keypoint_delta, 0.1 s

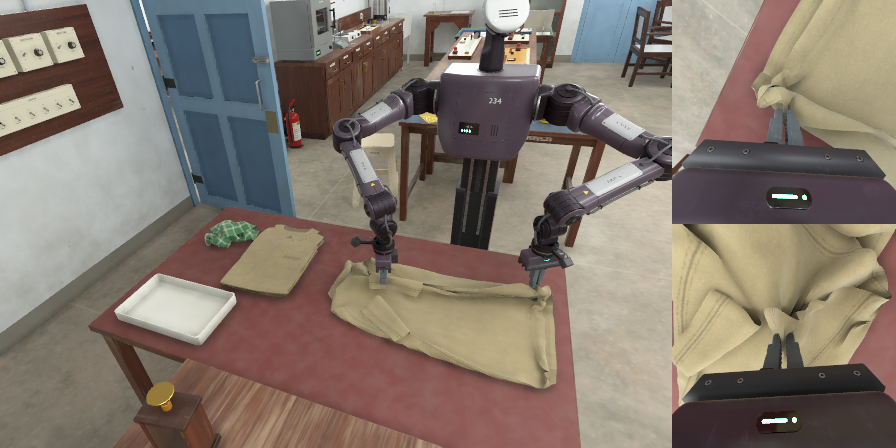R 94 876 987, 0 100 0, 10 0 99, 6. L 543 855 910, 0 100 0, -99 0 -14, 4. Base. Camera 932, -4 55 83, 100 7 0

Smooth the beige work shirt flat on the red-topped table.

R499501496500500495501499504 L501500487504499502496499497 B500500500
